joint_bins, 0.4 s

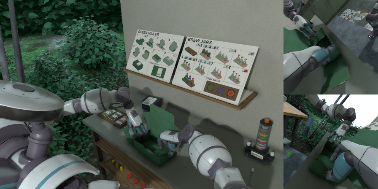R joints 110 55 -91 103 119 -41 -51, 700 -112 67, 4 24 -97, 16 95 25, 26, tips 22 25 154, 22 89 155, 9 54 93. L joints 97 43 -65 98 84 -79 -52, 745 145 67, 21 24 -95, 12 96 27, 0, tips 83 -118 99, 33 -101 129, 7 -105 137. Torso joints 381. Camera -79 -652 918, 67 58 -46, 63 -77 -7

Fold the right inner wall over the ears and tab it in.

131 126 126 128 124 126 133 18 128 132 127 129 125 127 128 128 124 128 128 128 128 128 128 128 0 128 128 128 128 128 128 128 128 128 128
